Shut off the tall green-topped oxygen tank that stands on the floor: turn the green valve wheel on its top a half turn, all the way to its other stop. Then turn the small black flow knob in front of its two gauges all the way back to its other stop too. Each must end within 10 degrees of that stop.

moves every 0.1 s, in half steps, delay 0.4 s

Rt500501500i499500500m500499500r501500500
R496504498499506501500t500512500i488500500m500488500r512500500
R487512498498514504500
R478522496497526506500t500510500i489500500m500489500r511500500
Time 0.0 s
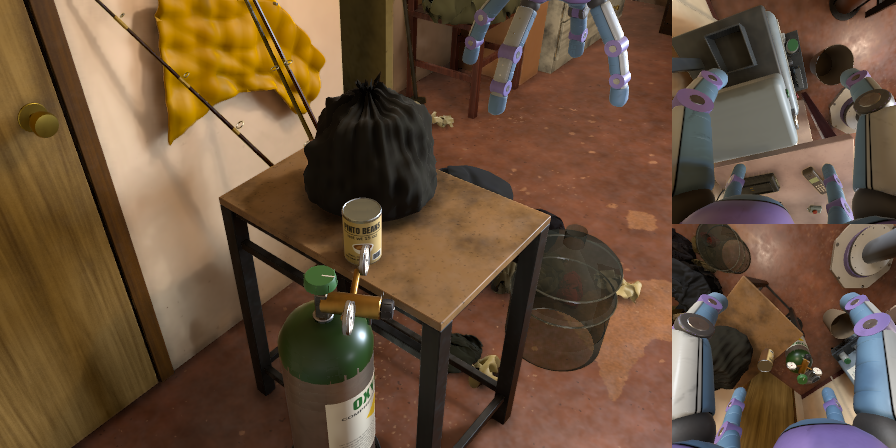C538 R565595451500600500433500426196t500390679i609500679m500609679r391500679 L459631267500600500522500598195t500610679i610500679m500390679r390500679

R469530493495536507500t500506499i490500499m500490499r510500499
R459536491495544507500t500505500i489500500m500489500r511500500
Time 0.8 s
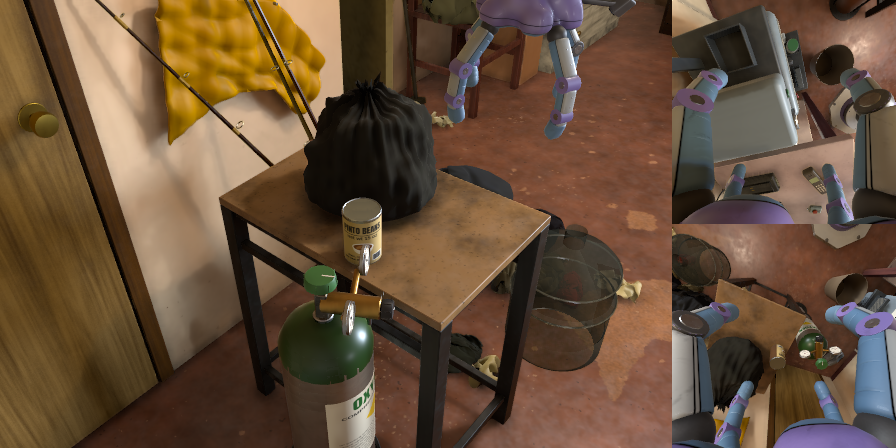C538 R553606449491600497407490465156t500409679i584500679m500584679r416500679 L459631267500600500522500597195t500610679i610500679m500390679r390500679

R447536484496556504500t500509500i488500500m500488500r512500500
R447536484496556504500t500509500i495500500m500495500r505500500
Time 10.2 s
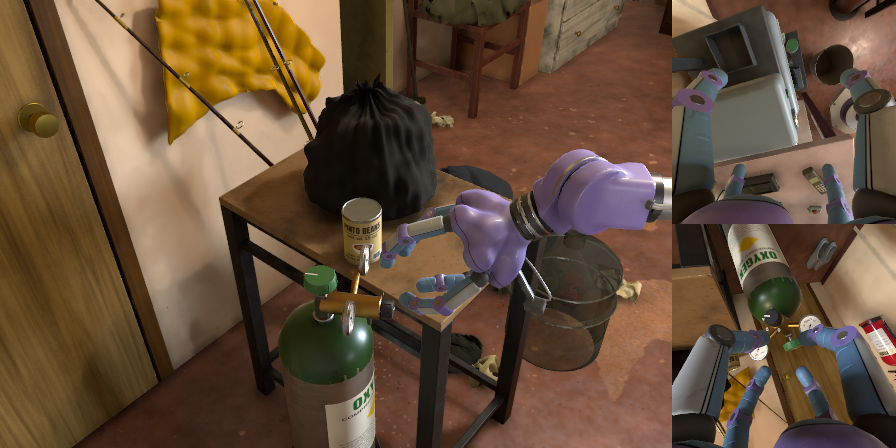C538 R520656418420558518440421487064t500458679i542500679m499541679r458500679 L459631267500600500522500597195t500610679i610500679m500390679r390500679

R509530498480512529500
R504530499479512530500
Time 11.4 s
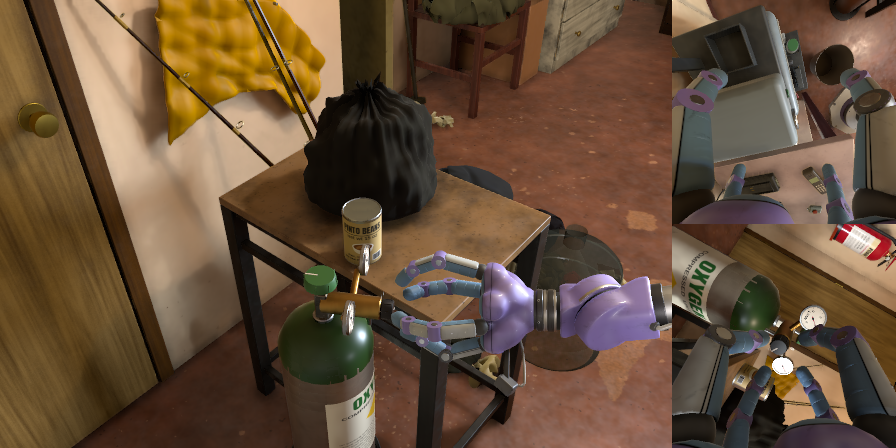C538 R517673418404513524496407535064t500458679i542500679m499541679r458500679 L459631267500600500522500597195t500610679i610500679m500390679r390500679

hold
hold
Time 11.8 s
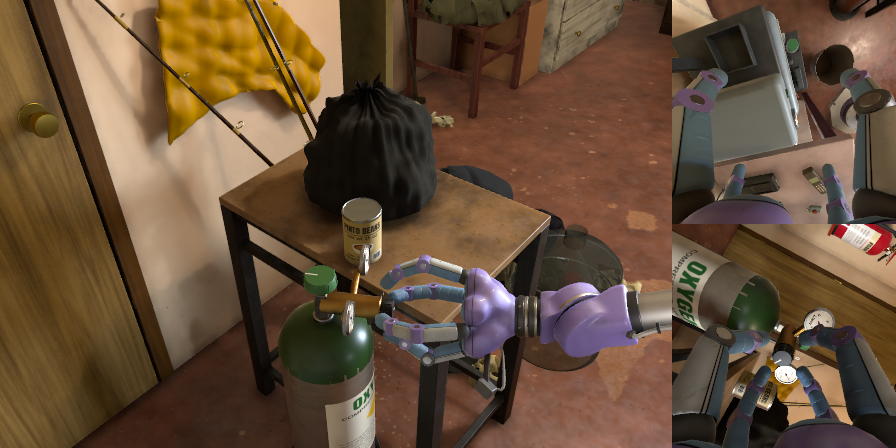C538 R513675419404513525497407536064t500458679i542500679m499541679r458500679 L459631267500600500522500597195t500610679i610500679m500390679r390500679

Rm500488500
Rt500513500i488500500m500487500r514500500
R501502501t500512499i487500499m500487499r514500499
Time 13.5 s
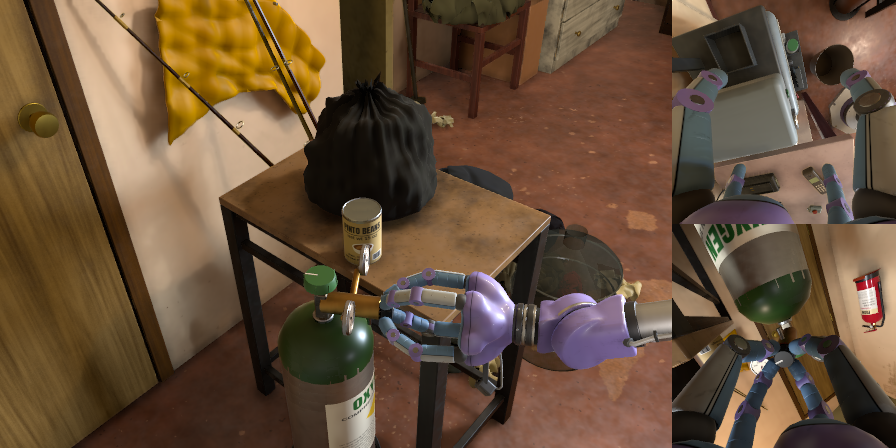C538 R513675419405509531476415453024t500478679i523500679m500522678r479499679 L459631267500600500522500597195t500610679i610500679m500390679r390500679

R501504499585498474500
R501504499587500474500
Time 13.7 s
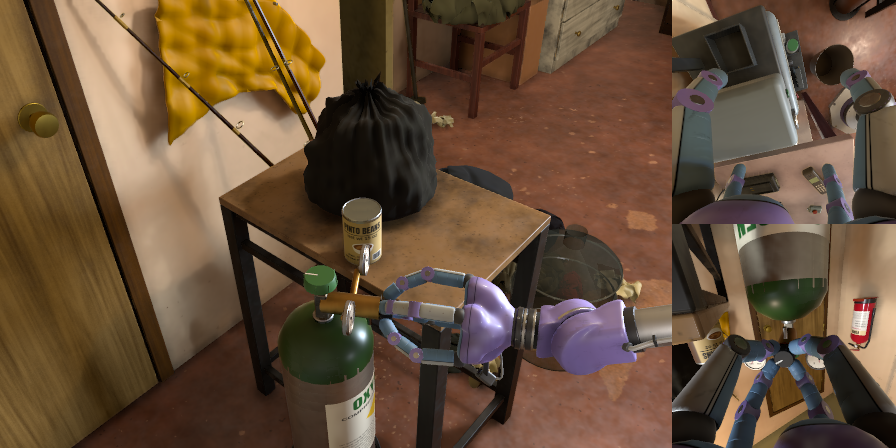C538 R513675419406507533470440426024t500478679i523500679m500522679r479499678 L459631267500600500522500598195t500610679i610500679m500390679r390500679

R501504499582500477500
R501504499567500479500
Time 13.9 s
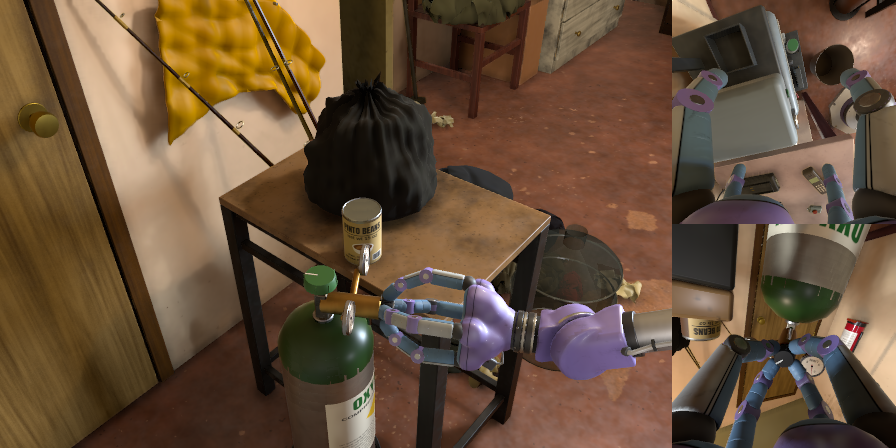C538 R513675419406505534467462414024t500478679i523500679m500522678r479499678 L459631267500600500522500598195t500610679i610500679m500390679r390500679

R503504500546500485500
R503504500523500492500
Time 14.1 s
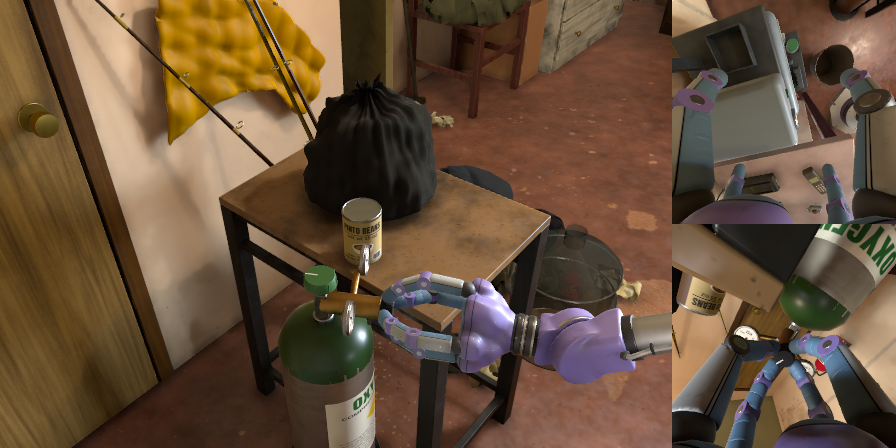C538 R513675419406502534466494406025t500478679i524500679m501522679r479499678 L459631267500600500522500597195t500610679i610500679m500390679r390500679

Rt500513493i482497490r517503491
hold
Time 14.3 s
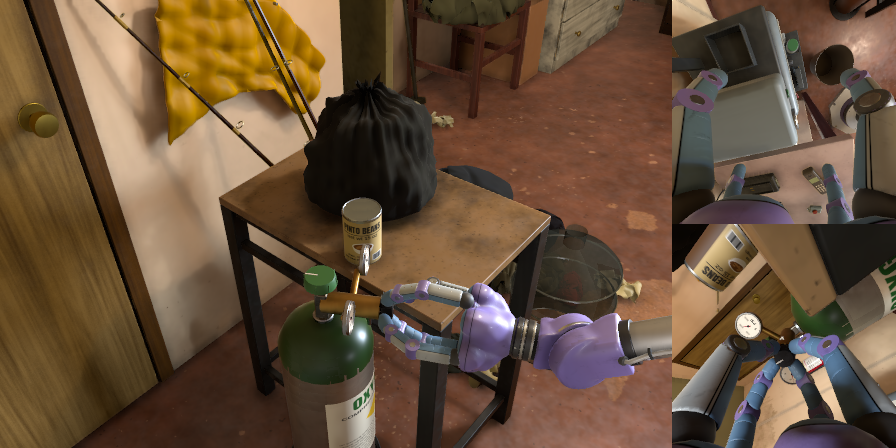C538 R513675419406499534467525409024t500478679i523501679m499522679r479498678 L459631267500600500522500597195t500610679i610500679m500390679r390500679

Ri483496490m504483491r518504491
Rt500508496i490498494m503490495r511503495
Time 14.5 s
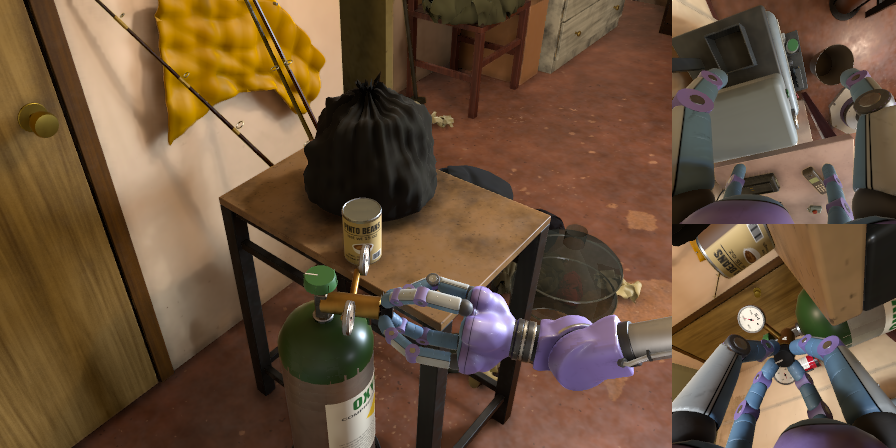C538 R513675419406499534467531411024t500478679i523502679m498522678r479497678 L459631267500600500522500597195t500610679i610500679m500390679r390500679

Rt500501499i498500499m500498499r502500499
Rt500498500i502500500m500502500r498500500
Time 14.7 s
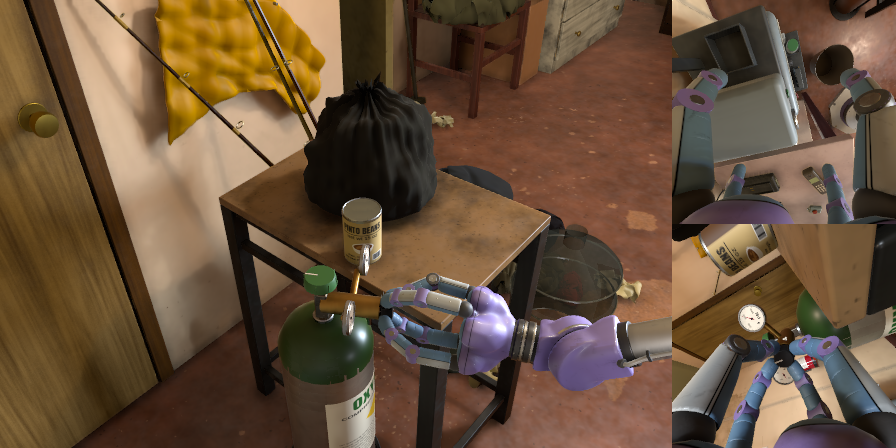C538 R513675419406499534467531411024t500478679i522502679m498522679r478498678 L459631267500600500522500597195t500610679i610500679m500390679r390500679

Rt500496500i504500500m500504500r497500500
Rt500493500i508500500m501508500r493501500
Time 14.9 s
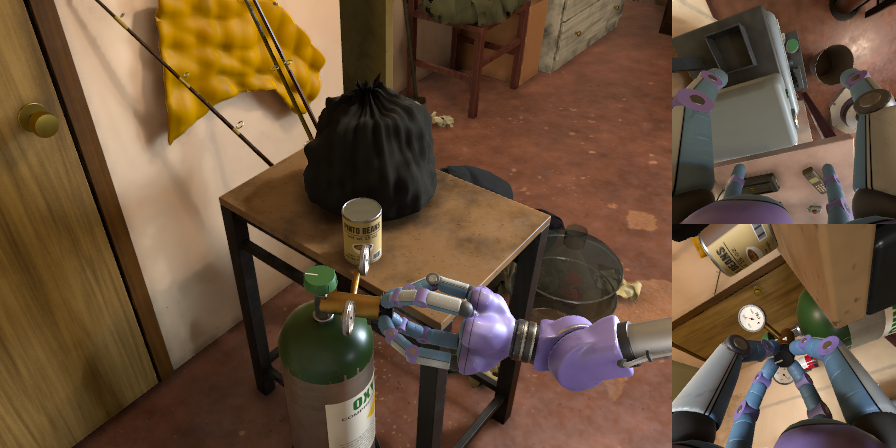C538 R513675419406499534467531411025t500478679i523502679m498522679r478498679 L459631267500600500522500597195t500610679i610500679m500390679r390500679

Rt500480500i519499500m502520500r479502499
Rt500480500i520499500m502520500r477502499
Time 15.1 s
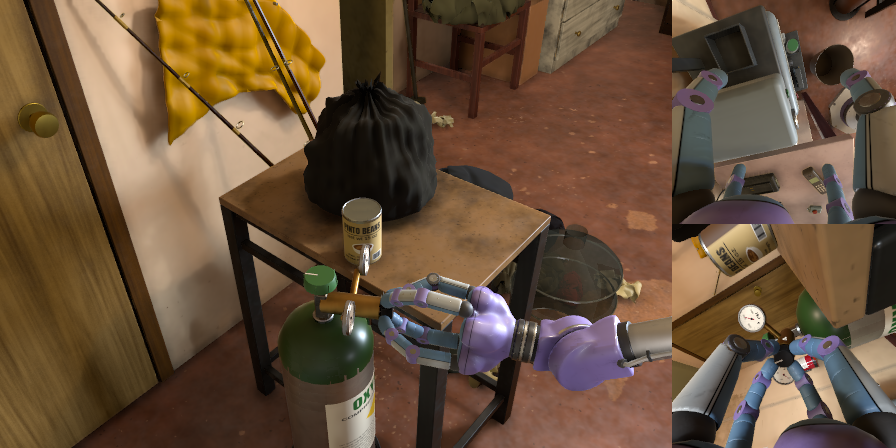C538 R513675419406499534467531411028t500476679i524502679m497524679r476497679 L459631267500600500522500597195t500610679i610500679m500390679r390500679

Rt500486500i515499500r484502500
R500498500m501507500
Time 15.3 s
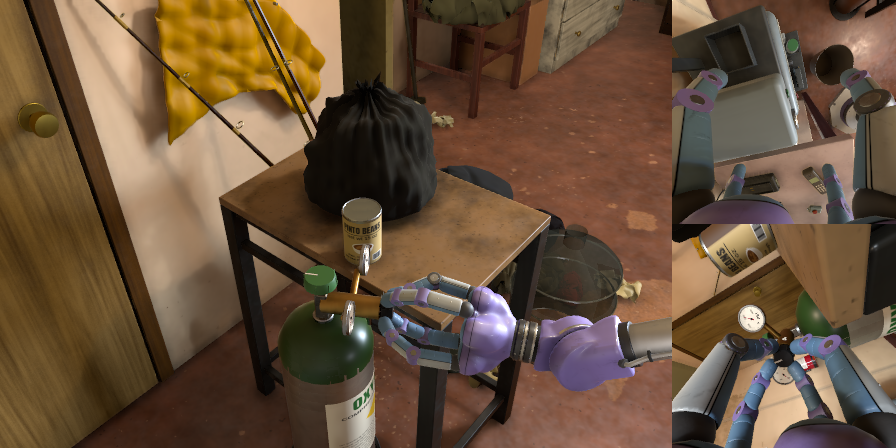C538 R513676419406499534467531411036t500472679i528502679m498528679r473498679 L459631267500600500522500597195t500610679i610500679m500390679r390500679

hold
R504498499
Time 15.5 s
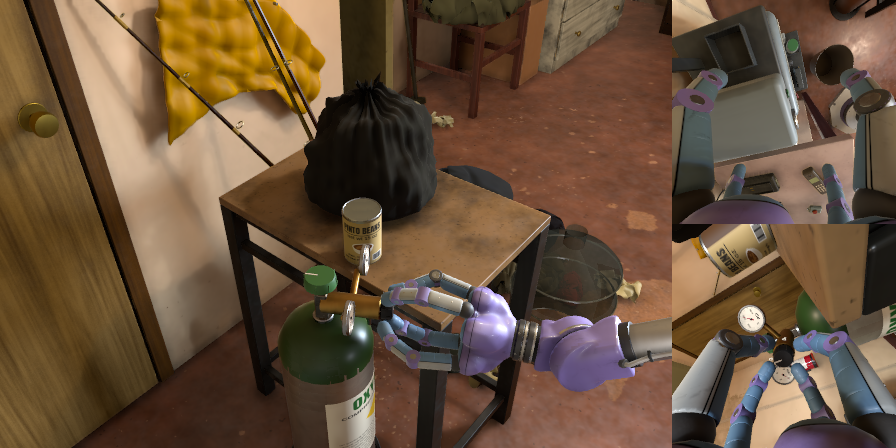C538 R513676419406499534467531411065t500457679i541501679m499542679r457499678 L459631267500600500522500597195t500610679i610500679m500390679r390500679

R513498493
R526494487
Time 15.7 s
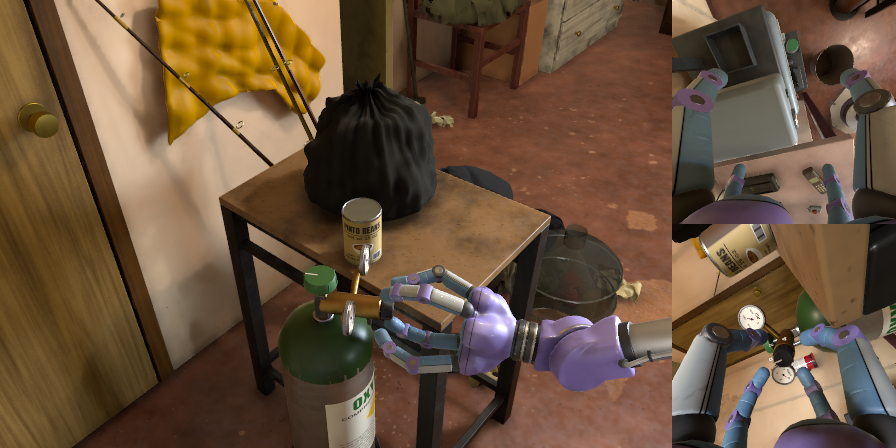C538 R513675419406499534467531411071t500455679i545501679m499545679r454500678 L459631267500600500522500597195t500610679i610500679m500390679r390500679

R542488478
R555484471
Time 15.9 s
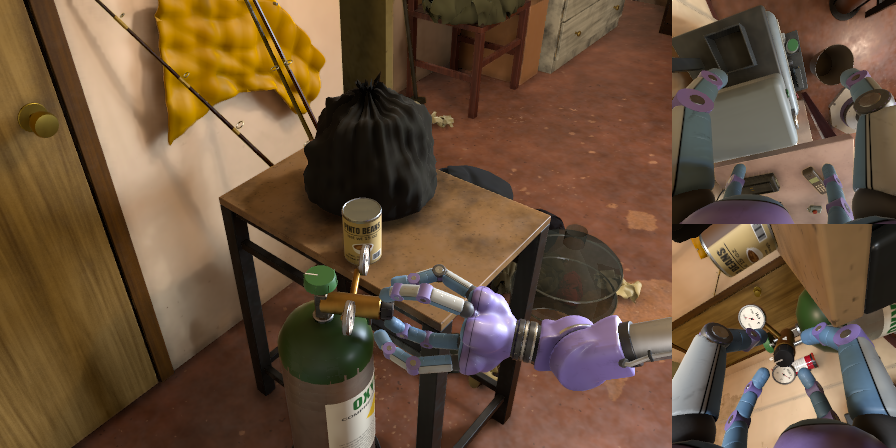C538 R514675419406499534467531411071t500455679i546501679m500546679r454500679 L459631267500600500522500597195t500610679i610500679m500390679r390500679

R564478466
R561474466
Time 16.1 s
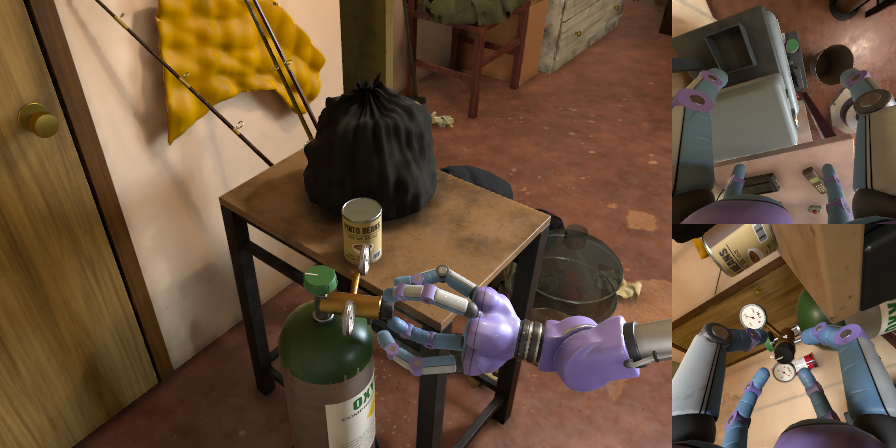C538 R517674417406499534467531411072t500455679i546501679m500546679r454500679 L459631267500600500522500597195t500610679i610500679m500390679r390500679

R549476471501500501500
R532484482
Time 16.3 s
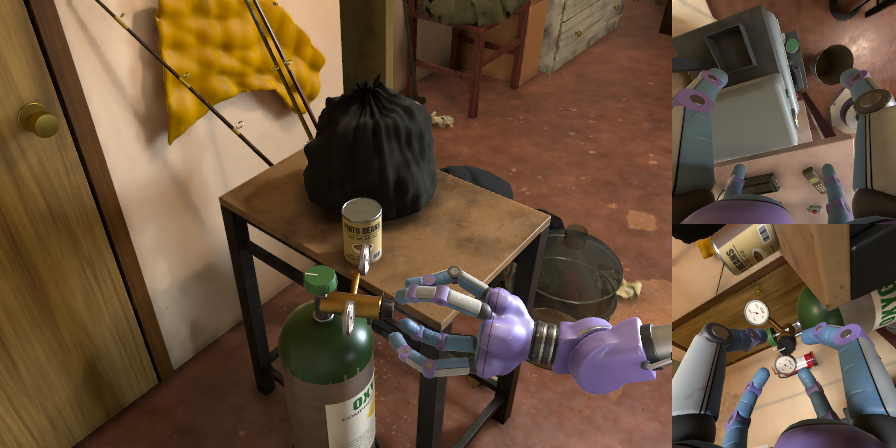C538 R522673415406500534467531411072t500455679i546501679m500546679r454500679 L459631267500600500522500597195t500610679i610500679m500390679r390500679

R514492492
hold
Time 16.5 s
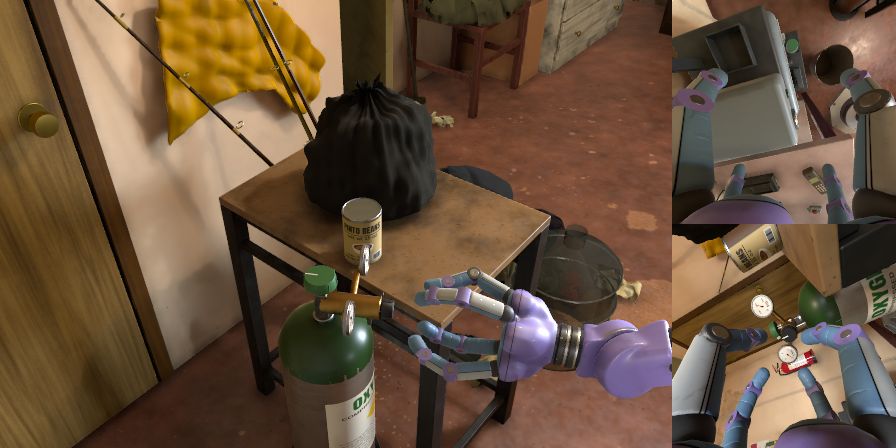C538 R530670410406500534467531411072t500455679i546501679m500546679r454500679 L459631267500600500522500597195t500610679i610500679m500390679r390500679

hold
hold
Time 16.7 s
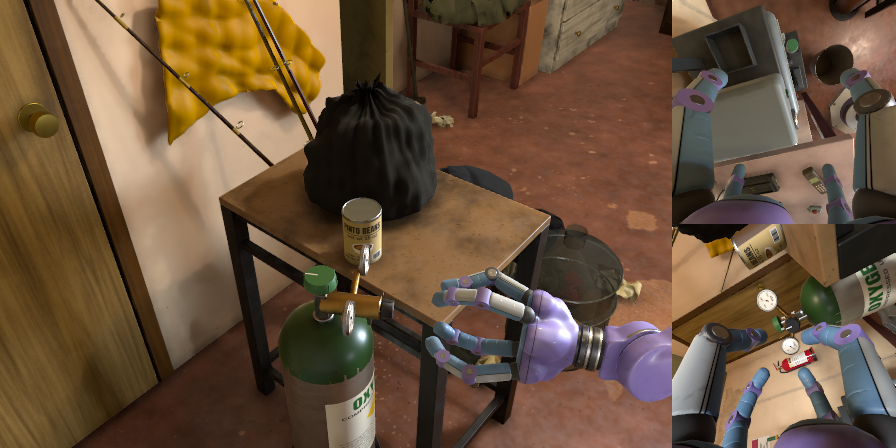C538 R533668408406500535467532411072t500455679i546501679m500546679r454500679 L459631267500600500522500598195t500610679i610500679m500390679r390500679

hold
hold
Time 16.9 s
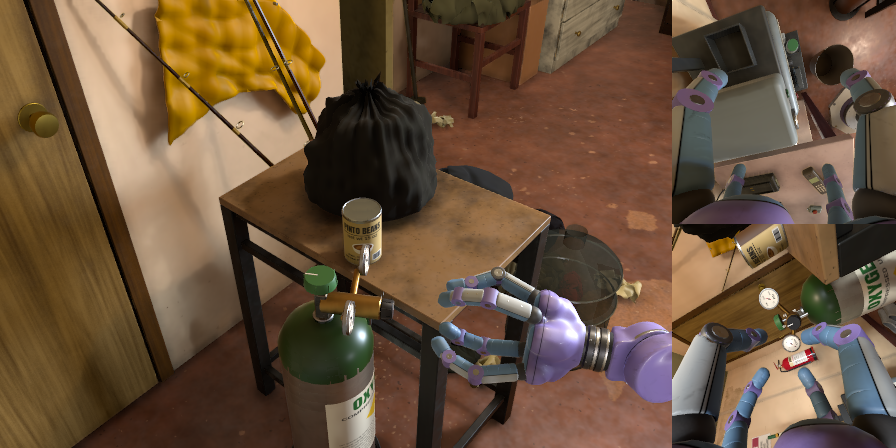C538 R533668408406499534467532411072t500455679i546501679m500546679r454500679 L459631267500600500522500598195t500610679i610500679m500390679r390500679

hold
hold
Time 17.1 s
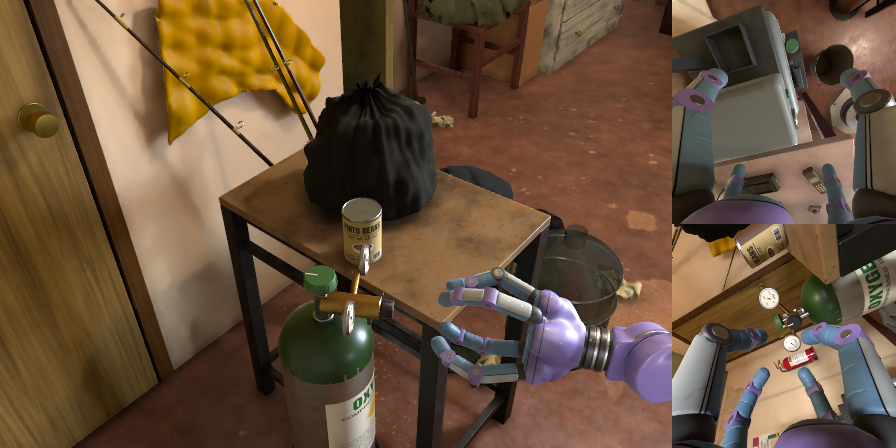C538 R533668408406499534467532411072t500455679i546501679m500546679r454500679 L459631267500600500522500597195t500610679i610500679m500390679r390500679

hold
hold
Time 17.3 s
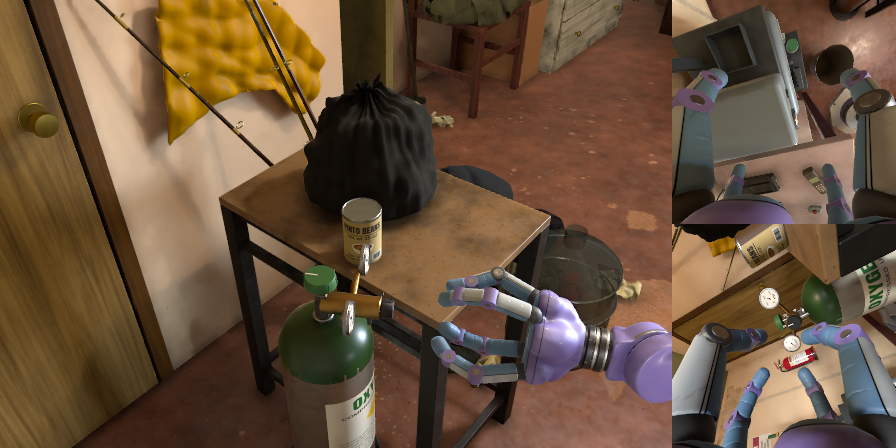C538 R533668408406499534467532411072t500455679i546501679m500546679r454500679 L459631267500600500522500597195t500610679i610500679m500390679r390500679

hold
hold
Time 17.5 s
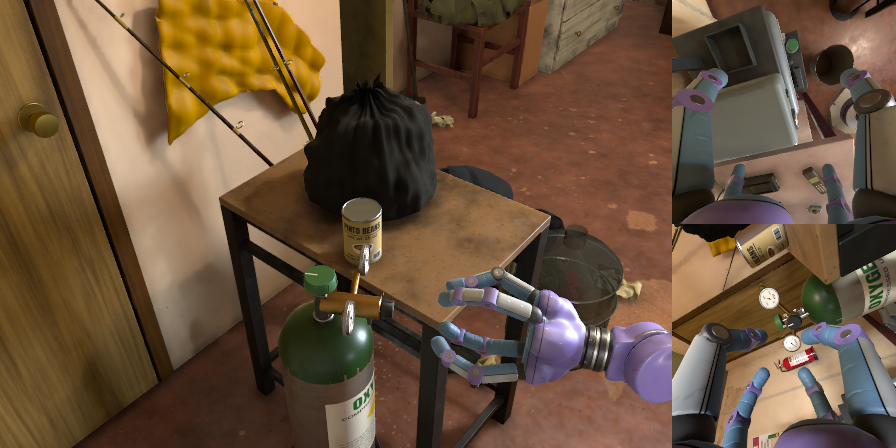C538 R533668408406499534467532411072t500455679i546501679m500546679r454500679 L459631267500600500522500597195t500610679i610500679m500390679r390500679

done
